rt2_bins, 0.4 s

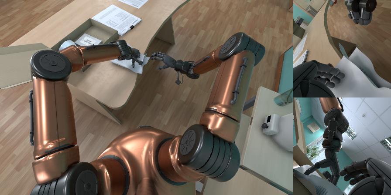R 526 -199 795, 49 67 -56, 33 45 83, 66, tips 12 0 105, 17 78 105, 3 79 105, -10 80 102. L 595 -101 762, 2 -1 -100, -83 56 -2, 65, tips 11 -1 104, 17 -79 105, 3 -79 106, -11 -79 102. Camera 40 -16 1401, 43 -12 -90, -26 -97 0

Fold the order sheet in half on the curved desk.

0 147 133 122 93 153 126 45 128 128 128 128 128 128 128 128 128 128 128 128 119 117 128 128 128 131 61 130 129 129 128 128 128 128 128 128 128 128 128
